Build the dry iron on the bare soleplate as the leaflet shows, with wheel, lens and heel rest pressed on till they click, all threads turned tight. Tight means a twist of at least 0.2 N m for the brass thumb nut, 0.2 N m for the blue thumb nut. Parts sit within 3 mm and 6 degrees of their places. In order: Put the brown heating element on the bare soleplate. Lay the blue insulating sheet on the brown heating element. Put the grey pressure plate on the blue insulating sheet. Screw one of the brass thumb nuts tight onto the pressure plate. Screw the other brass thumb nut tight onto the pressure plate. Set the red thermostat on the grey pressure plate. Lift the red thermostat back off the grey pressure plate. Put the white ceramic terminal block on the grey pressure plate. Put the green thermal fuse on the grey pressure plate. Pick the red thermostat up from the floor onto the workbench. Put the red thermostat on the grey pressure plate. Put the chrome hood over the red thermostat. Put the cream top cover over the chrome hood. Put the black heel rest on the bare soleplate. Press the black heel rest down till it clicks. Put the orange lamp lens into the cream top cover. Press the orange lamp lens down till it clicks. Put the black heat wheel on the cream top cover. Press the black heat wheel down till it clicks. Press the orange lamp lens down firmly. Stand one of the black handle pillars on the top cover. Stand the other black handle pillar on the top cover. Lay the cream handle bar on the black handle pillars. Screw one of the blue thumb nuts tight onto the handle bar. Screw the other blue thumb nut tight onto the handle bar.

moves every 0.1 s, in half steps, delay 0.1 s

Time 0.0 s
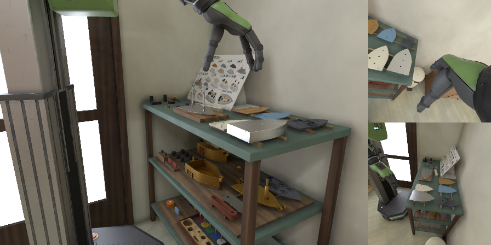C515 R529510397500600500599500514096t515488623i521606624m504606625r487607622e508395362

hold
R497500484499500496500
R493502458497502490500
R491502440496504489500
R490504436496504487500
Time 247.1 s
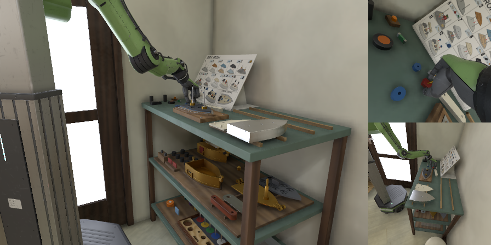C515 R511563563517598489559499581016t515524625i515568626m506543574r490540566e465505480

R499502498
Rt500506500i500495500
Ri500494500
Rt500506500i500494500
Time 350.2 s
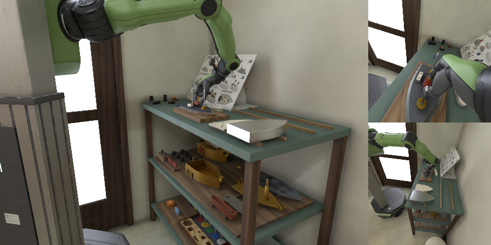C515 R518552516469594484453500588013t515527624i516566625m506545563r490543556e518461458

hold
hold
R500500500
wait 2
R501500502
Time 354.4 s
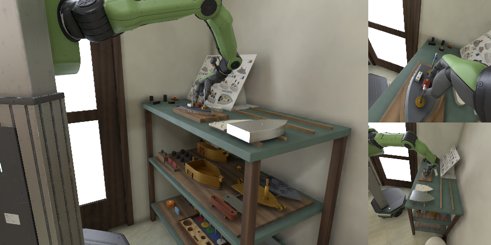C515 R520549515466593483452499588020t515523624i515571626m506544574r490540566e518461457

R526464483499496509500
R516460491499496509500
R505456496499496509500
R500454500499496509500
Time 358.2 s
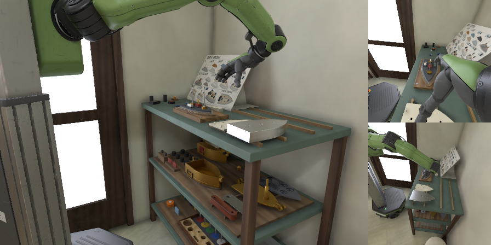C515 R540529475452587491471494596096t515463607i521629607m504630608r488631604e519457423

R498478501e500476500
hold
R500498500
hold
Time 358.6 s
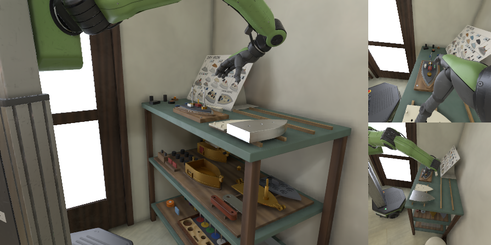C515 R539525475452587491471494596096t515463607i521629607m504630608r488631604e519454423

hold
hold
R521522468506496492500t500504504i500495504m500495505r500495505
R545544436512492484500t500512509i500488510m500488510r500488510
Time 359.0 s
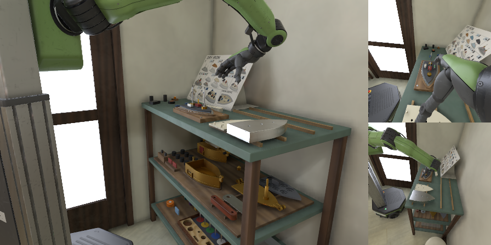C515 R540525474452587491471494595096t515463607i521629607m504630608r488631605e519455423

R552554419514490479500t500513509i500495503m500497501r500494505
R549552417512490477500t500500499i500499501m500498502r500497502
R545548417511490476500t500499499i500497502m500496503r500496502
R542544415511490474500i500498503m500497504
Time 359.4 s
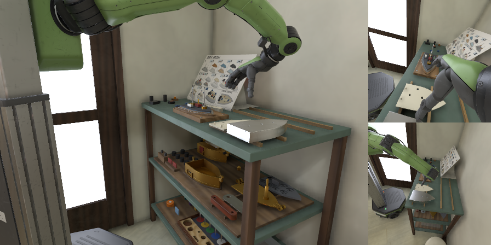C515 R551537457466594497463490592096t515472613i521623612m504624613r488623611e520464417

R539542416509492474500t500501501i500496503m500495503
R535540420507494475500t500501501i500498502
R527532433506494479500t500501501m500498501
R518522450503496484500t500501501i500499501
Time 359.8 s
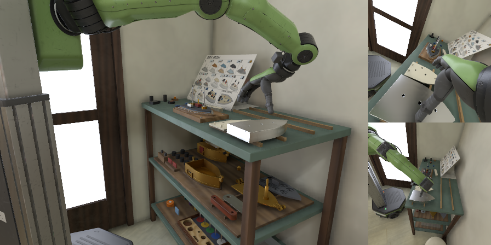C515 R560546440484599503456490589096t515472613i521619616m504619617r488619614e519470410

R509510474501498491500t500502501
Rt500503502
R501500502499498498500t500516507i500489504m500494502
Rt500501501i500499500m500500501
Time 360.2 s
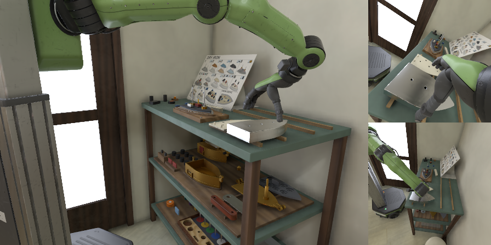C515 R562548435490599504454491588096t515475616i521618617m504618618r488619614e518471409

Ri500502499m500501500
R500500500t500493497
R498510501499502498500
R498520501499504496500
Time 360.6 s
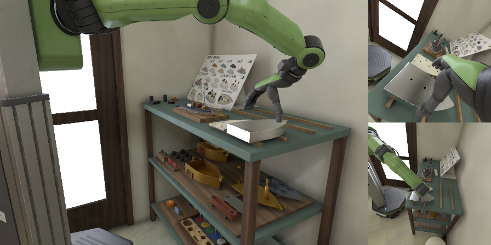C515 R562548435490599504454492588096t515476616i521617617m504618618r488619614e518471409

R498522501499504496500
R500520500498502494500
R498524501498502494500
R498530501498502492500
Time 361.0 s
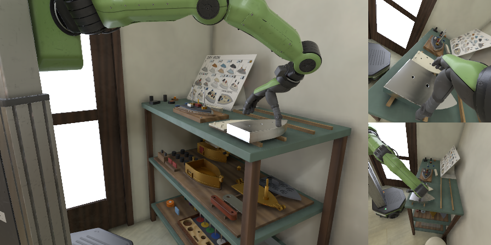C515 R562553435494600503455495589096t515476616i521618617m504618618r488619614e518472408

R498530501498502492500
R498524501498502494500
R500516500501502496500
R500508500
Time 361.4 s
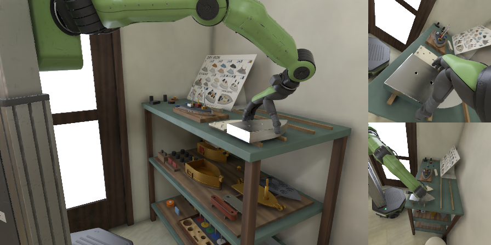C515 R562559435498600502457498590096t515476616i521618617m504618618r488619614e518473407

R500504500499500498500
hold
hold
Rt500502501i500496503m500496503r500497502
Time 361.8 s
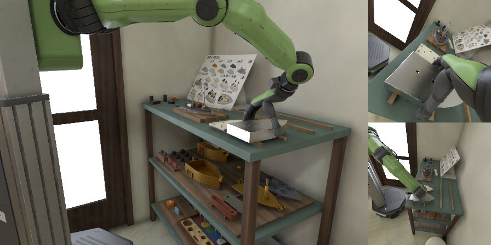C515 R562560435499600502457498590096t515476616i521618617m504618618r488619614e518473407

Rt500505503i500495503m500495503r500496503
Ri500494503m500495503
Ri500494503m500495503r499496503
Rt500502501m500495503r499496503
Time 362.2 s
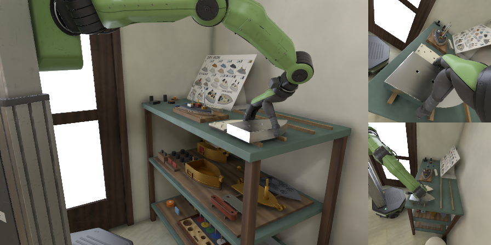C515 R562560435499600502457498590096t515480619i521612620m504613621r488615617e518473407

Ri500502499m500495503r500496503
Rm500495502r500495503
Rt500497498m500495501r500494502
Rm500495500r500494501
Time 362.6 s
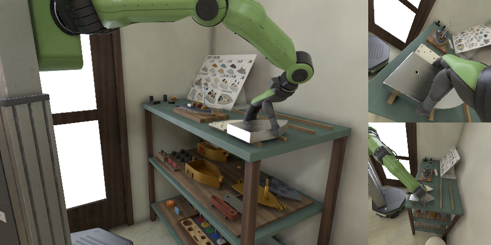C515 R562560435499600502457498590096t515481619i521613620m504607625r487609621e518473407

Rm500494500r500495501
Rt500503502i500498501m500498501r500498500
Rt500514505i500492503m500496501
Rt500525506i500487504m500493501
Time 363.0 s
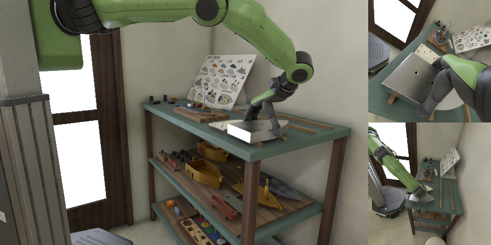C515 R562560435499600502457498590096t515480619i521613620m504603625r487604621e518473407

Rt500524505i500487504m500490501
Rt500521503i500485504m500483500r500499500
Rt499520503r500498500
hold
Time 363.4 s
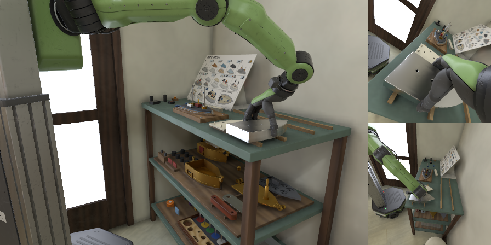C515 R562560435499600501457498590096t516488622i521609621m504605625r487603621e518473407

Rm500482501
Rr500495501
hold
R500500500
R500498500t497521503i500486504m501483501r500498501
R500496500
R500494500501500502500
Rr501496501
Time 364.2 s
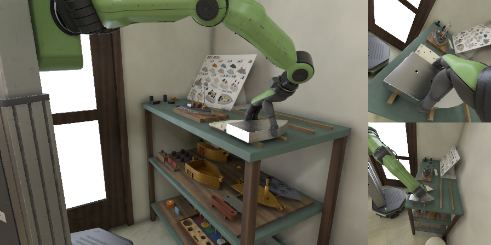C515 R562559435498600502457498590096t515487621i521608622m504604625r487602622e518473407

hold
hold
R501496502
R501484502e500484500
R500470500e500468500
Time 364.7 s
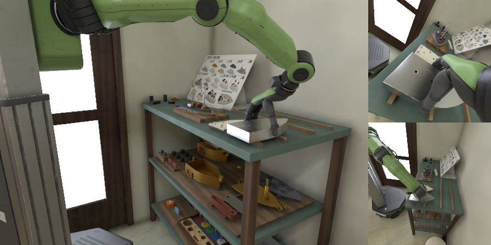C515 R562559435498600502457497590096t515486621i521607622m504604625r488602622e518473407

R498456501e500460500
R496446499t498520503e501456502
R498446501e501454502
R498450501e500454500
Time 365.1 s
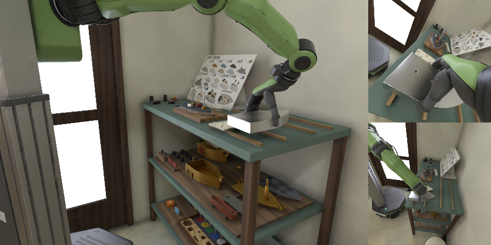C515 R562550435498600502457497590096t515486621i521607622m504604625r488601622e518465407

R498452501e500456500
R497452499e500456500
R497452499e500456500
R496452499e500456500
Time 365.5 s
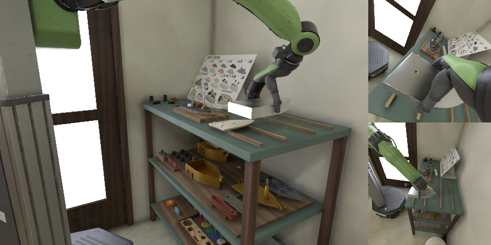C515 R562539435497600502456497590096t515486621i521607622m504604626r488601622e518452407

R496454501e500456500
R498460501e499456498
R498472501t498517502i499485504m501481500e499464498
Re499484498
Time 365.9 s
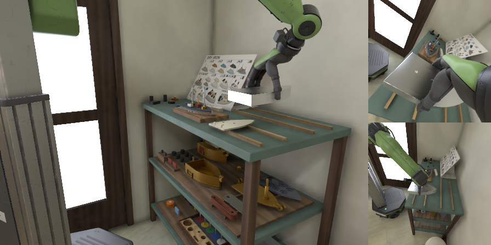C515 R562530435498600502457497590096t516488622i521609621m504606626r488603622e518443407

R500496500
Rt496516502
hold
hold
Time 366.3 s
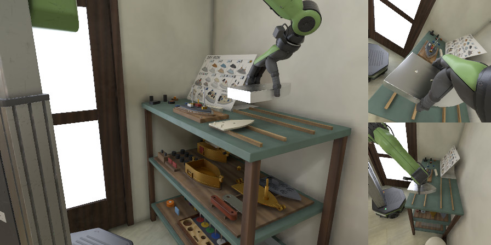C515 R562529435498600502457497590096t517488622i521609621m504606625r488603622e518443407

Rt495516502m501480501
R500488500e500488500
R500472500e500472500
R498458501e500460500
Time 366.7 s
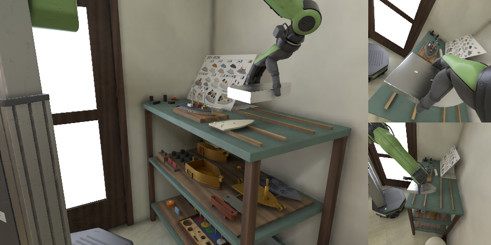C515 R562528435498600502457497590096t516487622i521609621m504606625r488603622e518440407

R498454501e500456500
R498460501e500460500
R498476501t494517502m501479501e499474498
hold
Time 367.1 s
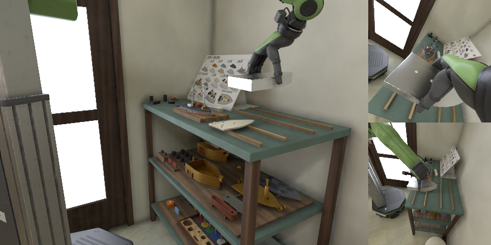C515 R562519435498600502457498590096t516486622i521609621m504606625r488603622e518432407

hold
hold
hold
hold
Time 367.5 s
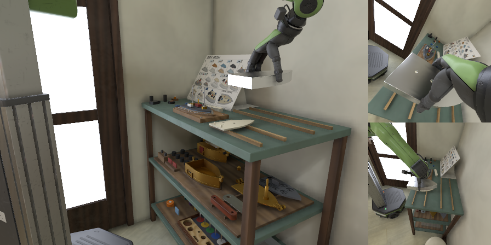C515 R562519435498600502457497590096t515487622i521609621m504606625r487603622e518432407

R507488510506508498500
R517480520514516498500t496516502i499483505m501478501
R522480529522524495500
R524488536527530493500
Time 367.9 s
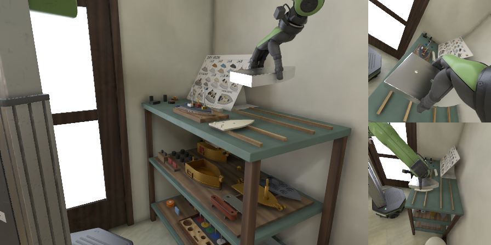C515 R565516439500599511466490594096t515487622i521610621m504606626r487603622e517433403

R526500548531536490500
R525512559530538488500
R524524568529540487500
R520530576527540487500
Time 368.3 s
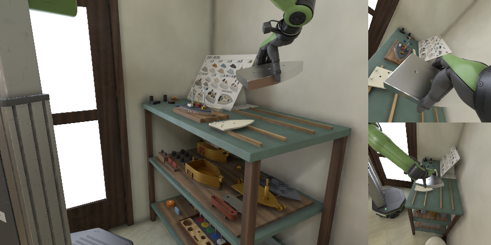C515 R571518452514594530491471595096t515487622i521610622m504606626r487603622e513441395

R513532582525542488500
R508532586522544491500
R501528588518544492500
R492524587517542493500
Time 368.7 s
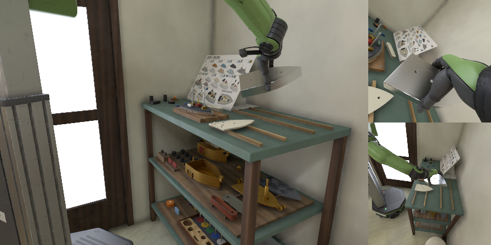C515 R574525470531587538518456588096t515487622i521610622m504606626r487603622e507457392

R483518585513542496500
R475512581510542499500
R466504580507538502500t497517502i498482505
R460500578504536505500
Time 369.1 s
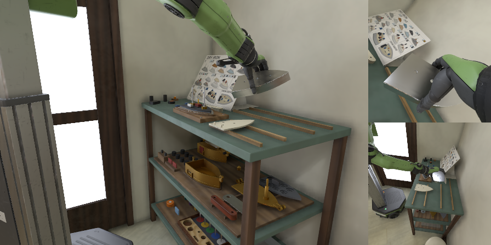C515 R570527485542584534540449576096t515487622i521610622m504606626r487603622e502470394

R452494574503534510500
R444486570500532515500
R436480564497530518500
R428478558496526520500
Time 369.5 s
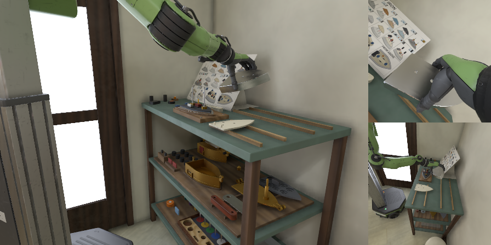C515 R558525502541588523564454561096t516487622i521610622m504606626r487603622e493491407

R418476553493524523500
R410476547492520528500
R406482540491516530500
R402492535491512532500
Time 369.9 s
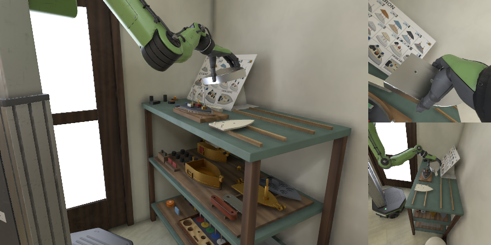C515 R539521511526596513580471552096t516487622i521610622m504606626r487603622e485502424

R406506528491508532500
R412520521491506530500
R430524516493502525500
R449522512495502518500
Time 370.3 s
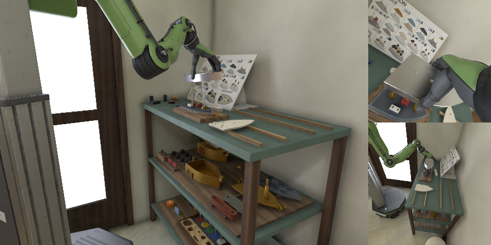C515 R520524516505600506587492549096t516487622i521610622m504606626r487603622e475508436

R473514507497502511500
R489504504499500504500
R498500501
hold
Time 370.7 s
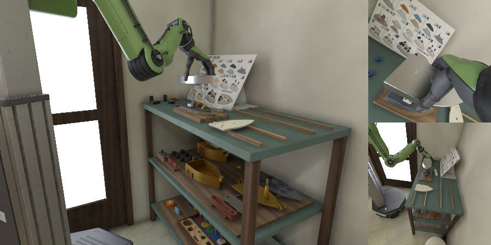C515 R516526517501600505587497549096t516487622i521610622m504606626r487603622e473509438

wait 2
R499498498502502499500
R501498497
R501498497502502499500t495517502m502479501
hold
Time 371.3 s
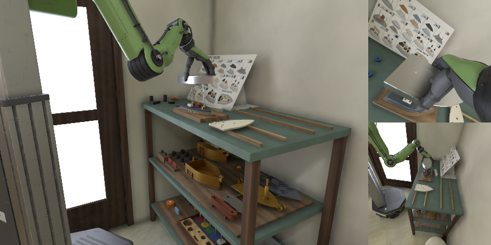C515 R517526517501600506588497548096t516487622i521610622m504606626r487603622e473509437

hold
hold
R498502501
R498514501e500516500
R498530501e501532502
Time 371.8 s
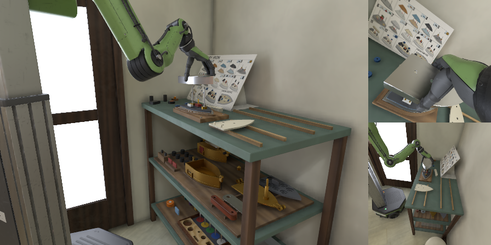C515 R517527516501600507588496548096t515487622i521610622m504606626r487604622e473510437

R500544500e500542500
R501552502e497544499
R498550501e497546499
R498548501e497546499
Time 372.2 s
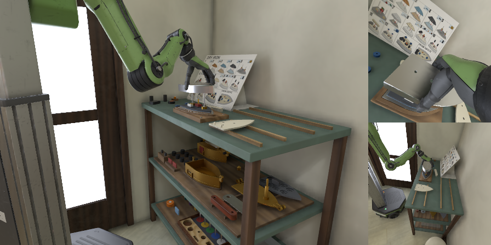C515 R517538517501600507588496548096t515487622i520610621m505606626r487603622e472519437

R500546500e500544500
R502552499t502525503i501485504m499486500r500496501e500544500
R504570499e496548495
R506504506498500501500e504508505
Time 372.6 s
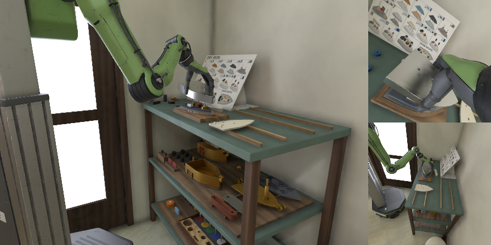C515 R516541517503599510588493548096t514488623i519617618m504609624r487605621e473528438

R507508508498500501500e500500500 B500500500
Re498504494
hold
hold
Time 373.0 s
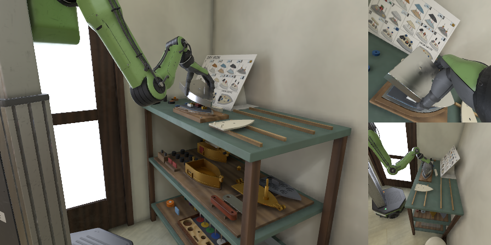C515 R517541517503599510588493547096t516490623i518613619m503607625r487604622e474529438

hold
R502504506e497492499
R502490506e497478499
R502470506e500464500
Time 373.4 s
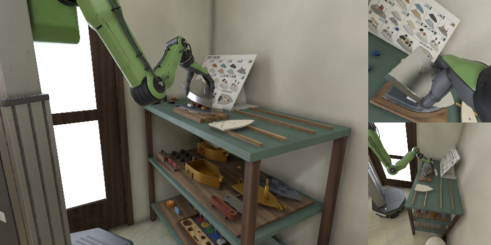C515 R517540517502600509588494547096t516489623i518613619m503608625r487604622e474527438

R502450506e503456503
R502440506e504454507
R502446506e504456505
R502452506e501458504
